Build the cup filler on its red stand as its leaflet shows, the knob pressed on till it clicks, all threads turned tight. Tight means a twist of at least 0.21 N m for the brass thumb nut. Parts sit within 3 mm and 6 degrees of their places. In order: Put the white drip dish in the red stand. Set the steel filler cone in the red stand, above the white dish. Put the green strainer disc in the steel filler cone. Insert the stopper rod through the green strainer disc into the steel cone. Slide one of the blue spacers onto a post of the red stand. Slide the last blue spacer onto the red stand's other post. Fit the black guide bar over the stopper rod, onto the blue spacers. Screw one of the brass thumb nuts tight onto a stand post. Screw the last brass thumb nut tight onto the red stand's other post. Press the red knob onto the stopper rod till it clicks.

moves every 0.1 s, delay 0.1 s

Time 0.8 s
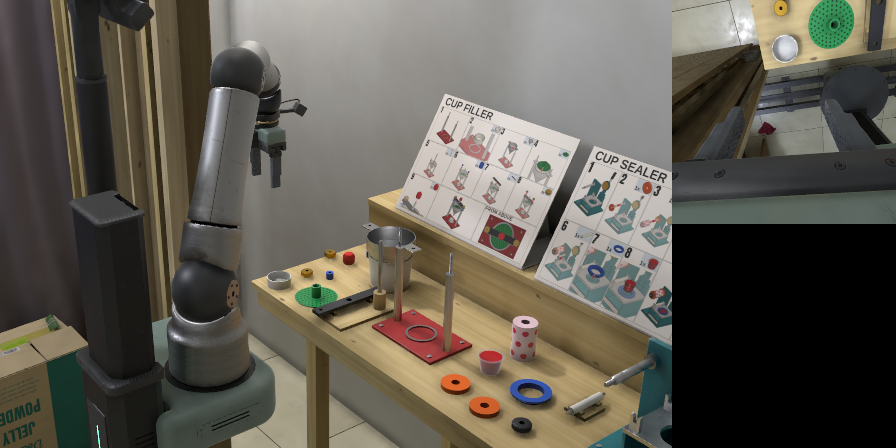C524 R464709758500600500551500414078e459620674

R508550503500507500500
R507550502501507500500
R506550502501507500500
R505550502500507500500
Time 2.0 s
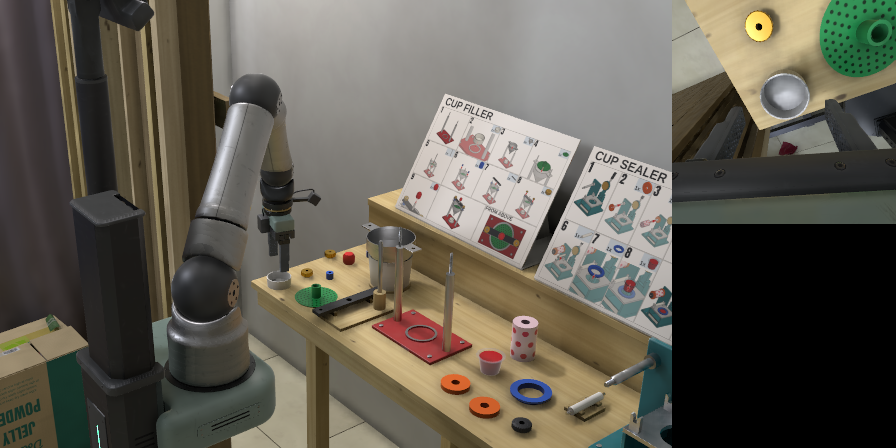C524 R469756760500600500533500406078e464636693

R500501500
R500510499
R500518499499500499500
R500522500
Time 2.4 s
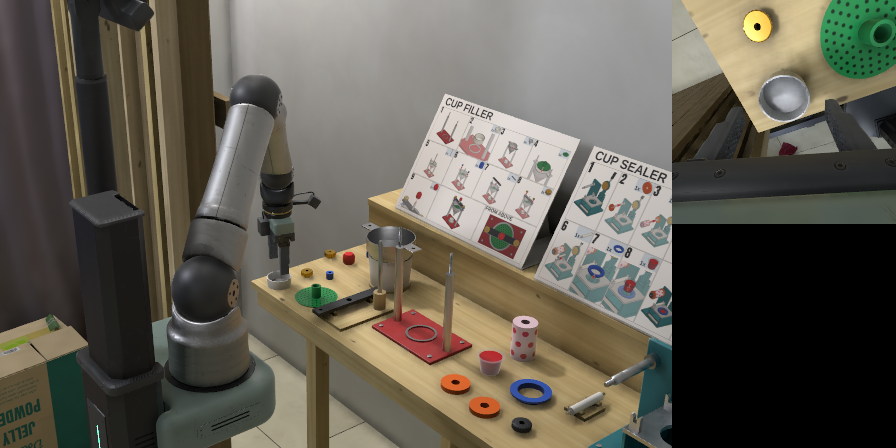C524 R469760760500600500533500406078e464639695

R500522500
R501518499
R500512500
hold
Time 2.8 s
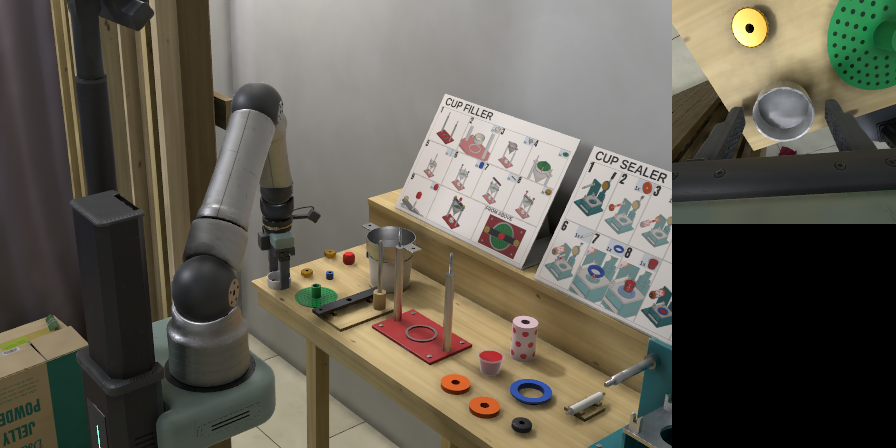C524 R470768760500600499533499406078e464643699

R500501500
hold
hold
R500500500500500500476
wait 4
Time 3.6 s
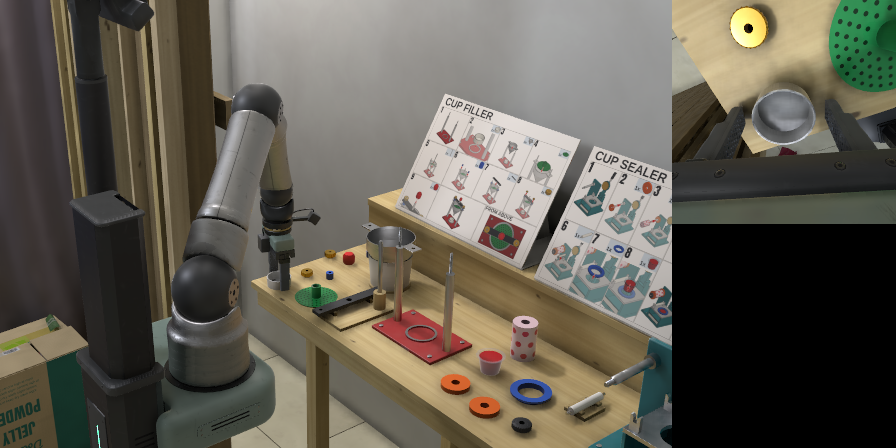C524 R470768760500600500533499406067e465643699

hold
hold
hold
R500492500
R500484497500501500500
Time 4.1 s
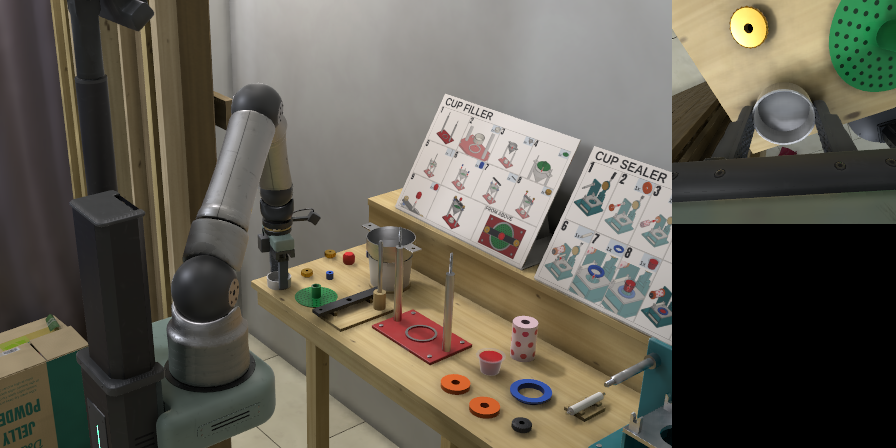C524 R470767760500600500533499406056e464642698

R501477486500502500500
R503472475500502500500
R506471464500503500500
R510472458500504500500
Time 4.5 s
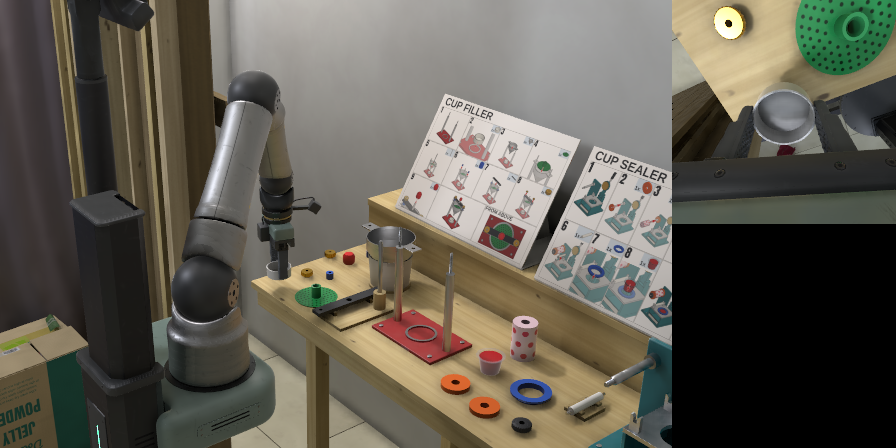C524 R471755750501600500530500405056e463631688

R513473456500505500500
R516474456500505500500
R520475458499505500500
R524476459499506500500
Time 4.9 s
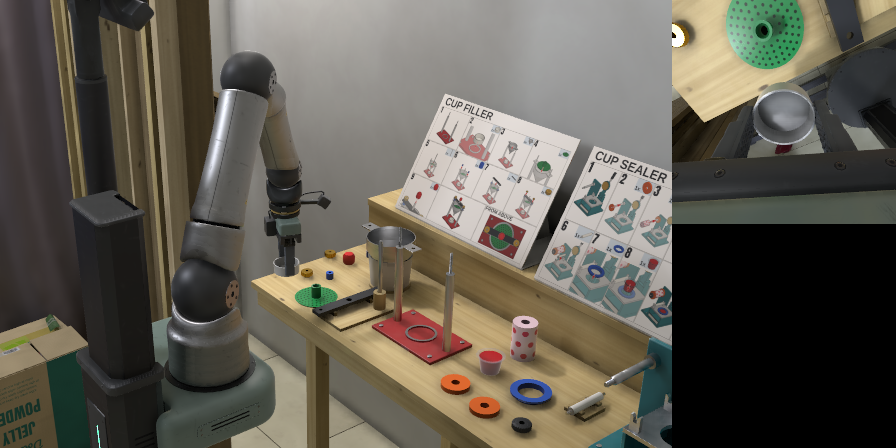C524 R478744730501600500522500403056e463619670

R527477461499506500500
R530477462499506500500
R534478465499506500500
R537479468500506500500
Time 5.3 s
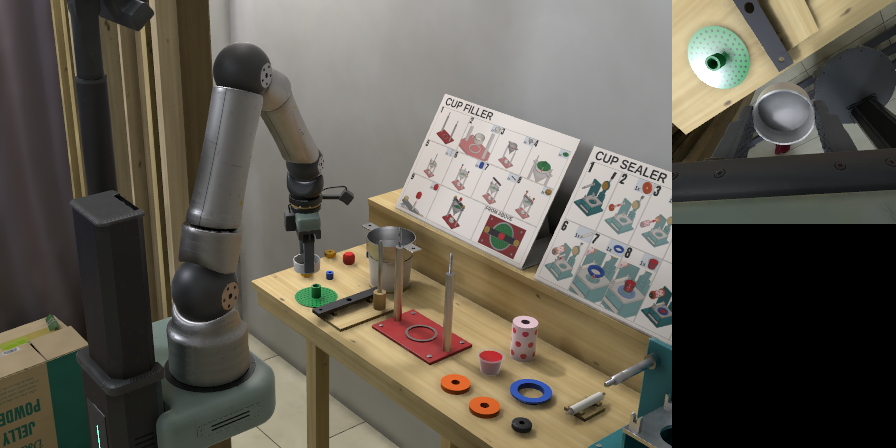C524 R491733713501600500513500401056e462612654

R541481473500506500500
R544482476499507500500
R547485480499507500500
R549488483500506500500
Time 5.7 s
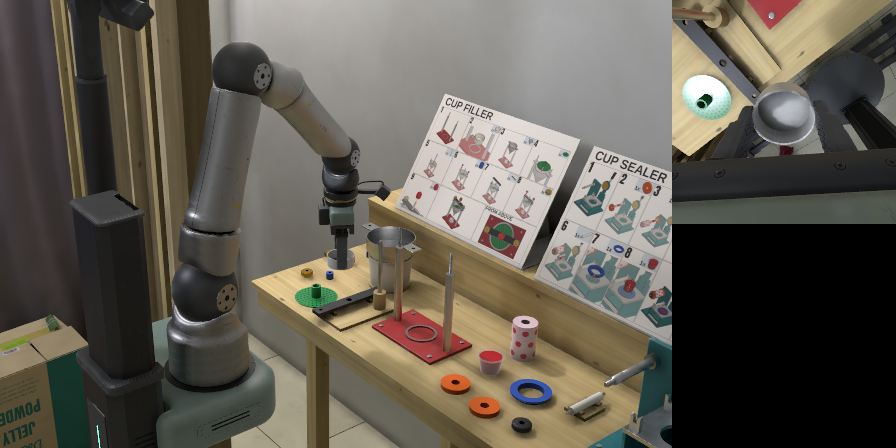C524 R510725702500600500503500400056e464611648

R551493488500505500500
R552498493499505500500
R552505498499505500500
R550513501500505499500e534516514
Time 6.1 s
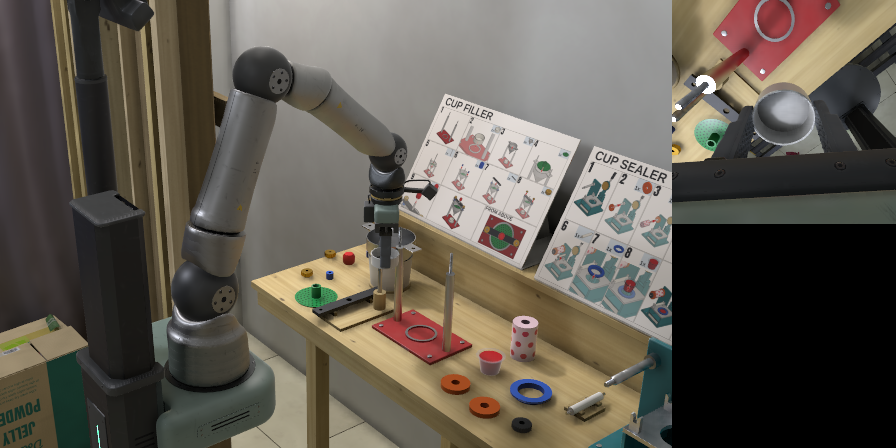C524 R533724698500600499495499400056e474615652

R541523503500504499500
R531533504500504499500
R518543504
R508550502
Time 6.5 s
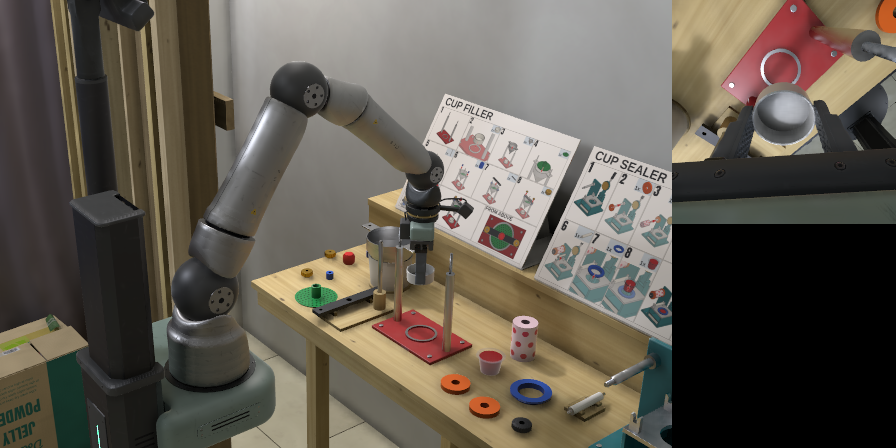C524 R548738699500600499489499401056e489624659

R501552500500501500500
R500549500
R500536500
R500523500
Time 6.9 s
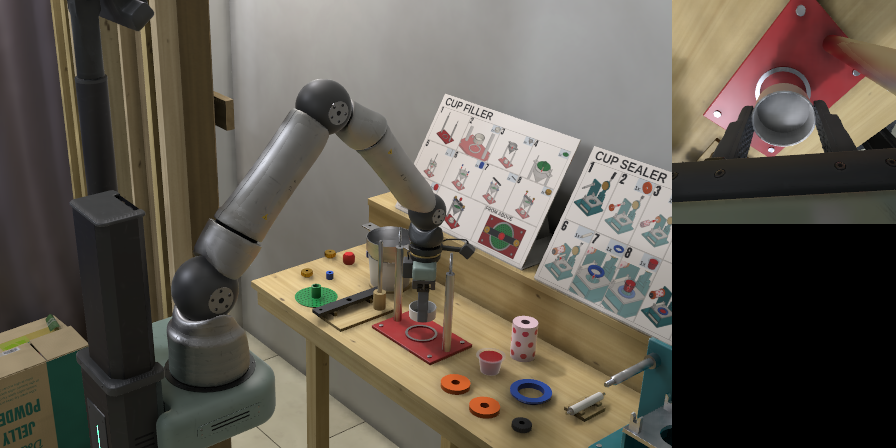C524 R548759699500600498489498401056e498633666

R499510500
R499503500
hold
hold
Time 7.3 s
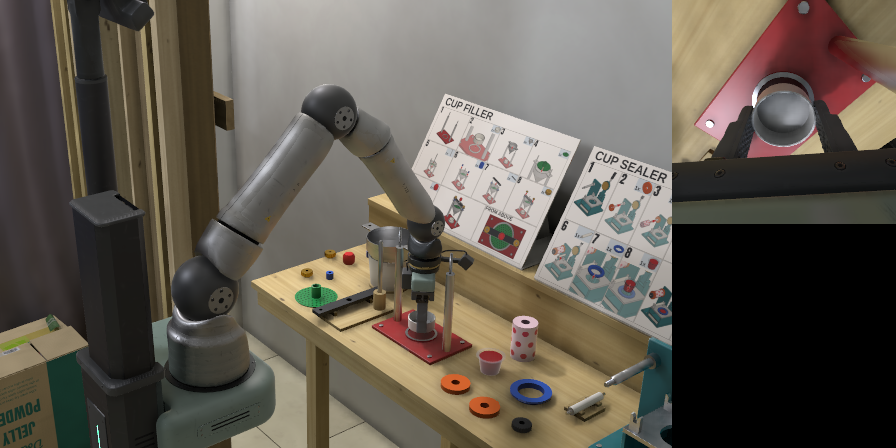C524 R548762699500600499489499401056e499635667

R499505500499500499500
R499509501498500498500
R499510501
R499508500
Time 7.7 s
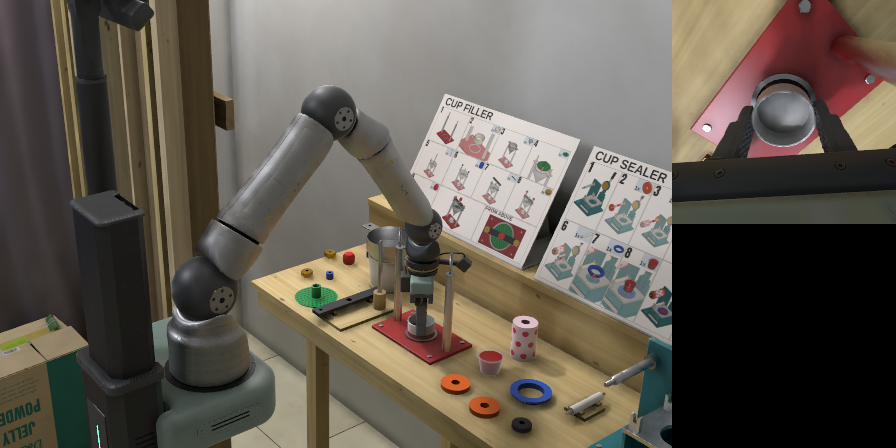C524 R548765699502600497489497401056e499636669

R500505499
R500503500
hold
hold
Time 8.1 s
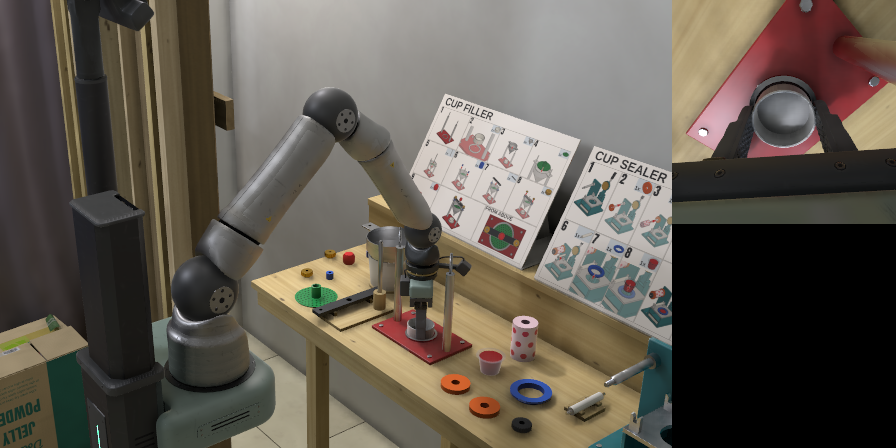C524 R548766699502600497489497401056e500637670

hold
R499501500500500500516
hold
hold
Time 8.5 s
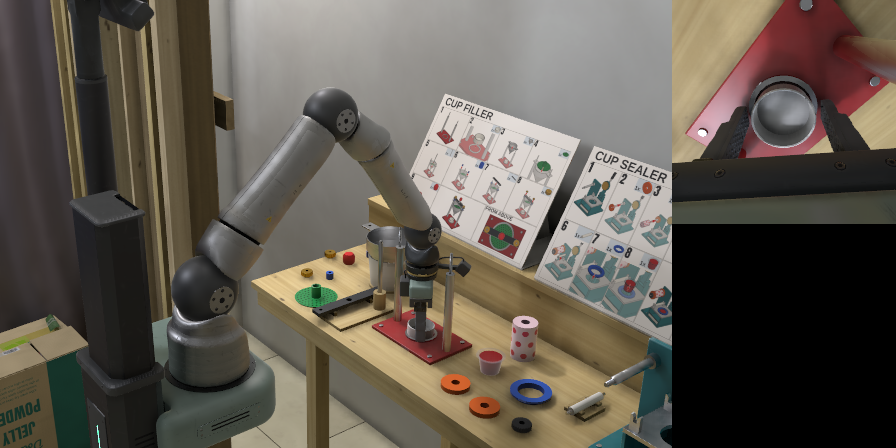C524 R548767699502600497489497401072e500637670

hold
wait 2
R500493500
R500483500
R500470500
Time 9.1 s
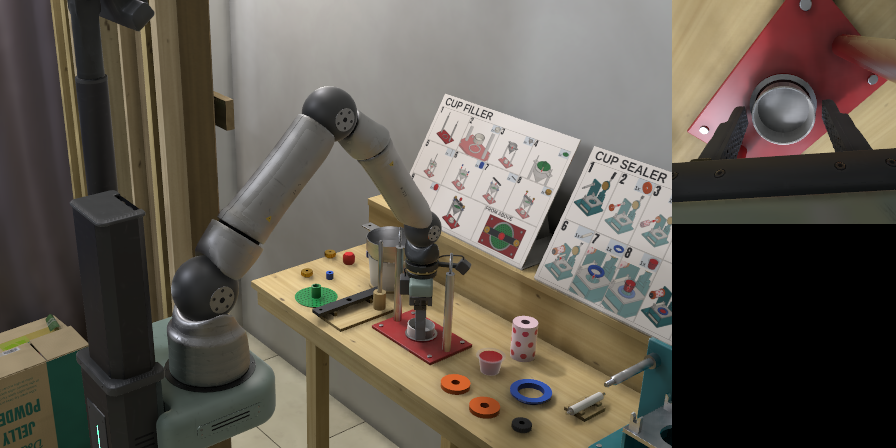C524 R548763699502600497489497401072e498635669

R500459500
R500453500
R500451501
R501451504
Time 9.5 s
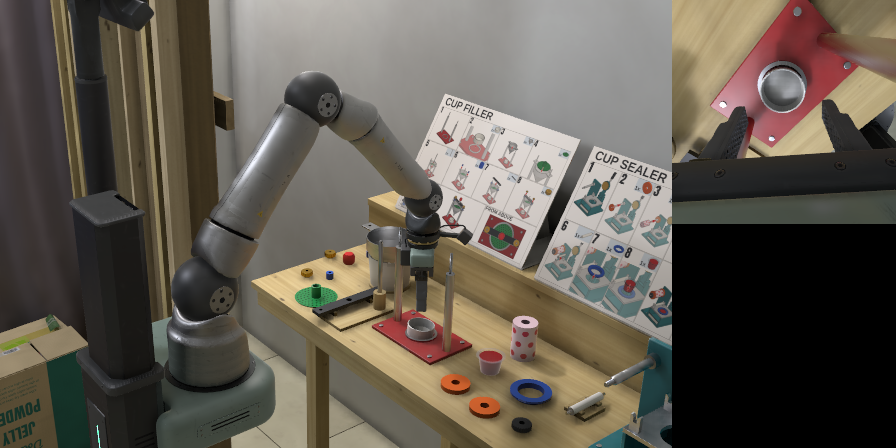C524 R548743699502600497489497401072e489625662

R502453509500500501500
R503460521
R503467533500500500460
R500476541501500500460
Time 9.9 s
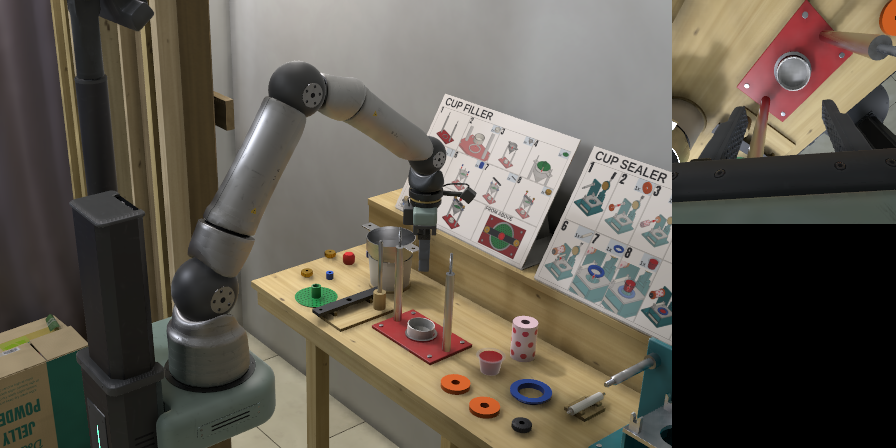C524 R549724708502600497489498401055e485623661

R496484545501500501469
R491491547
R486497548501500500500
R481503546
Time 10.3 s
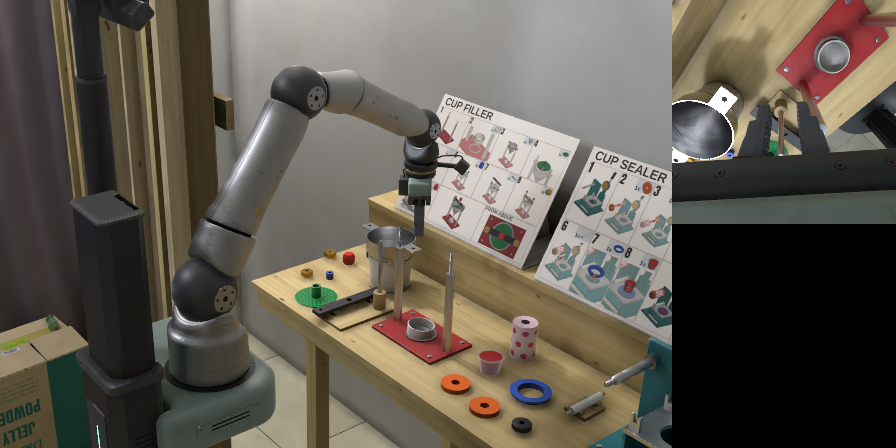C524 R545720729501600499489499401024e485627670

R477508543501500500500
R476515536
R478520528501500500500
R486520517
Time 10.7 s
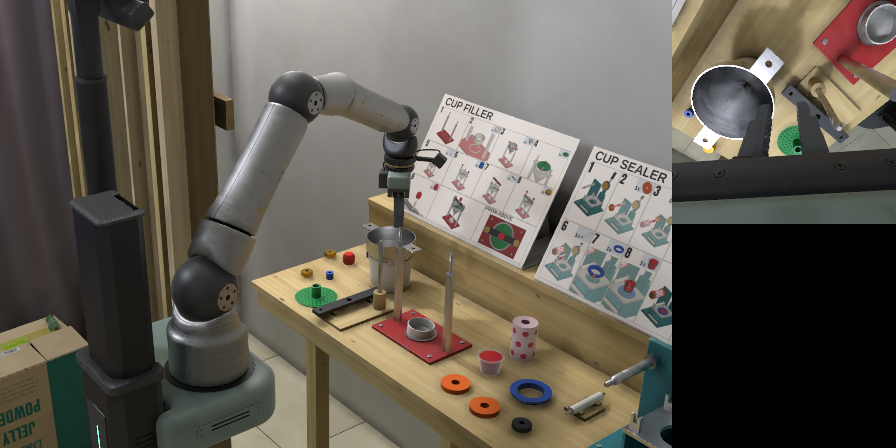C524 R535726745501600499488499401024e484633679

R493516507
R498509501
hold
R500501500
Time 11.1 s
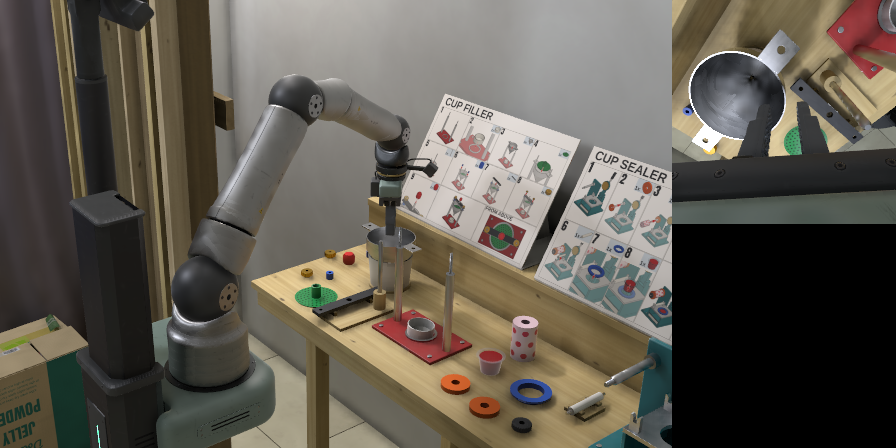C524 R533730747501600500488500401024e484634681

R500500500
R500501500
R500509499500499501500
R499519499
R500523500
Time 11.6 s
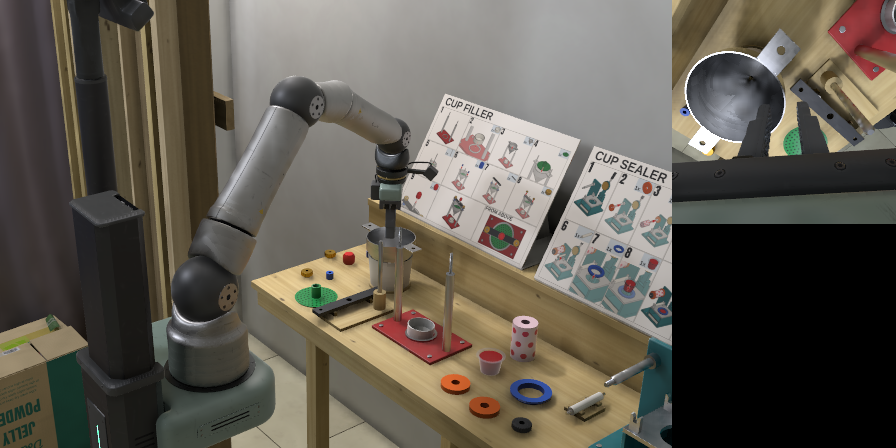C524 R533735747500600500489500401024e485636682

R499522500
R500520500
R500517500
R500513500
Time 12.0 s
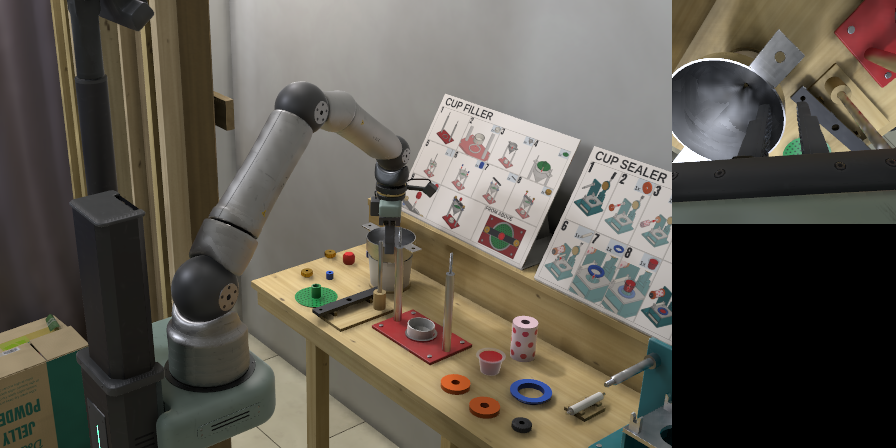C524 R533744747500600500489500401024e486639685

R500508500
hold
R500501500
hold
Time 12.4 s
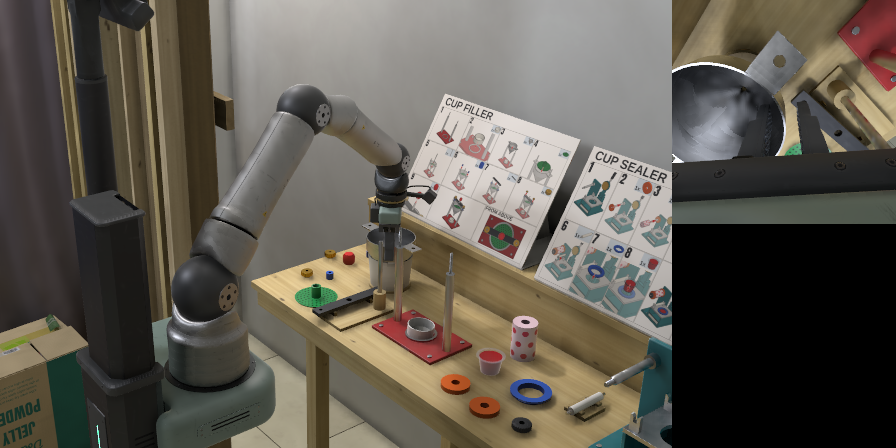C524 R533746747500600500489500401024e487640685

hold
R500500500501500500476
hold
R500500500500500500500
hold
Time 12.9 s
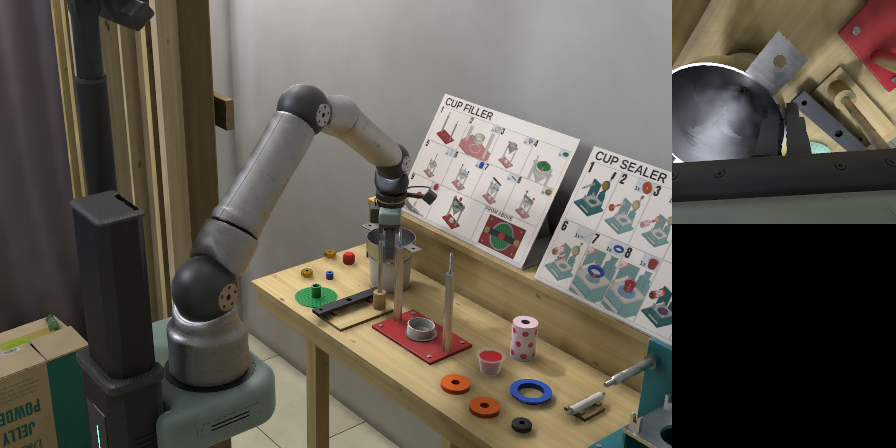C524 R533746747500600500489500401004e487640685

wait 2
R500492500
R500483500
R500469501
R500457500
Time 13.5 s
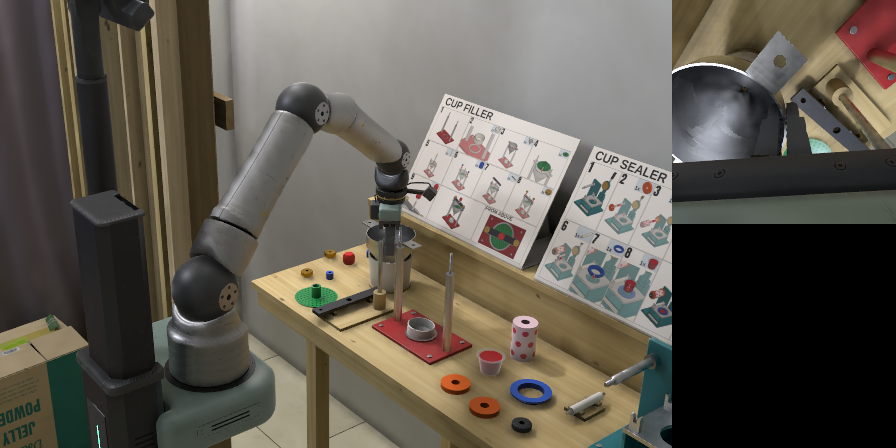C524 R533741747500600500489500401004e485637683

R501451499
R503450497
R508454490
R513458481
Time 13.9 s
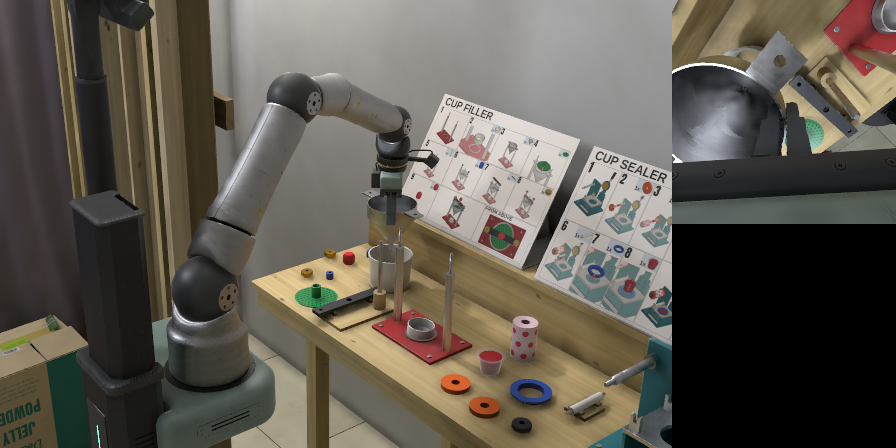C524 R534719746500600500489500401004e482630677

R517465472
R519471465
R518477460
R517482456
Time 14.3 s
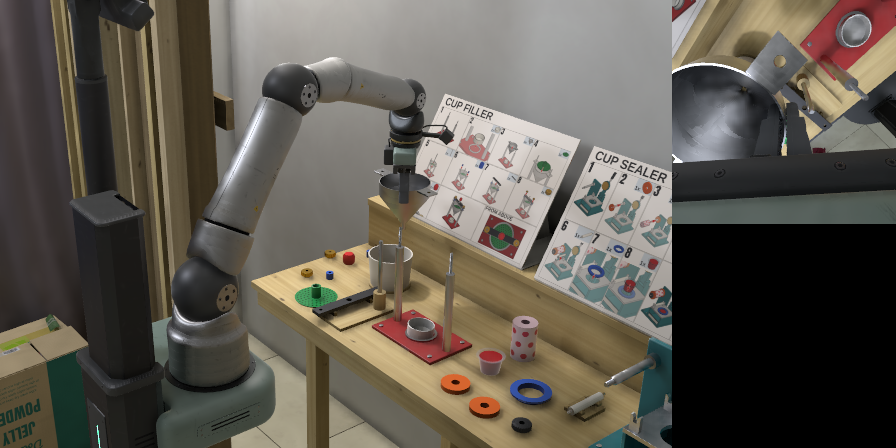C524 R542705732500600500489500401004e481623667

R514487454
R511491453
R508496452
R506500451
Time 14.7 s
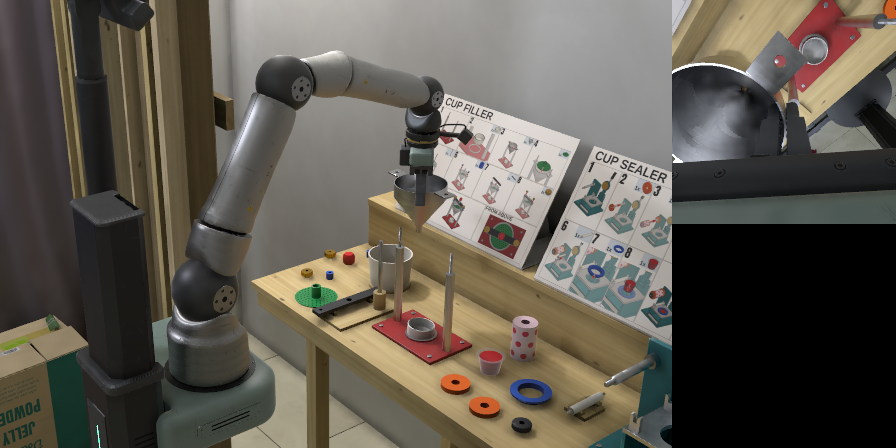C524 R547700711500600500489500401004e478617655

R502507452
R499515455
R497523464
R496528474
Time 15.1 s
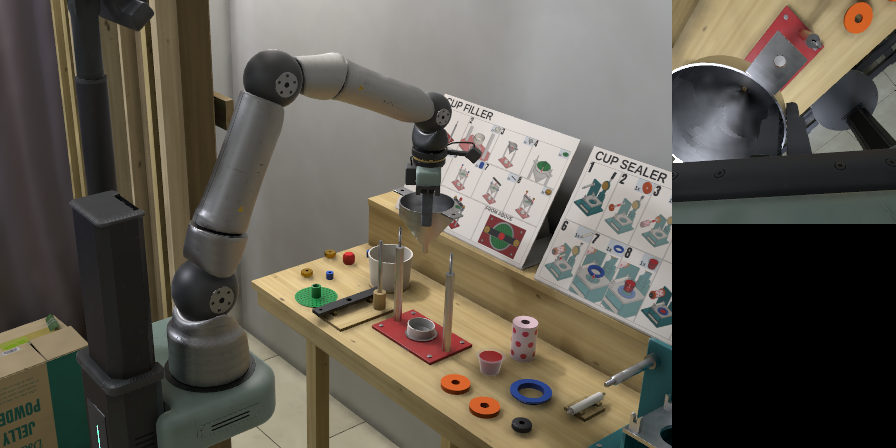C524 R547705691500600500489500401004e474614647

R497525486
R499518495
R500509500
hold
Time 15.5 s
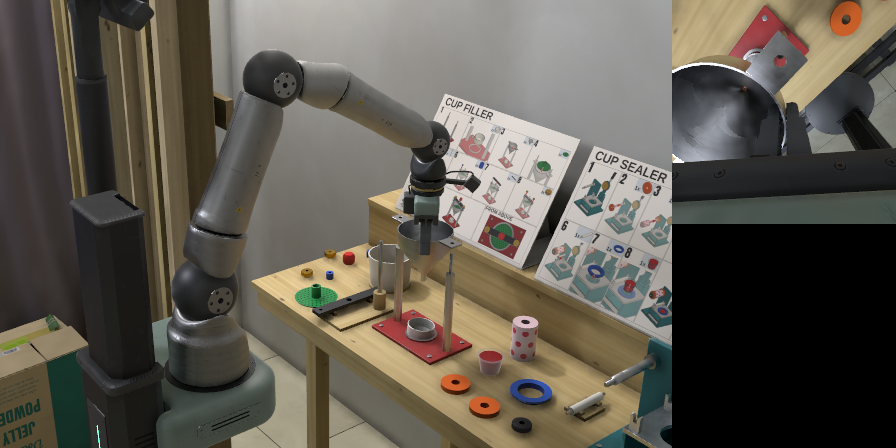C524 R546715685500600500489500401004e476614647

R500499500
hold
R500500500
R500503500
R500506501
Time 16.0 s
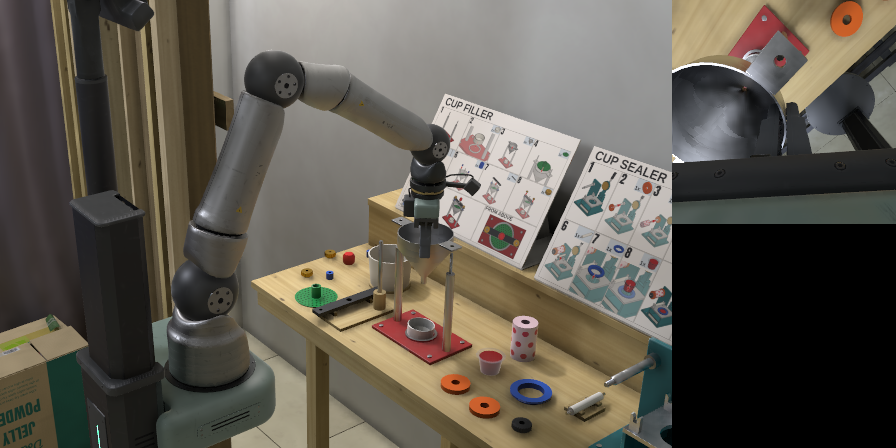C524 R546715685500600500489500401004e476614648

R500508501
R499509500
R500513500
R500517500
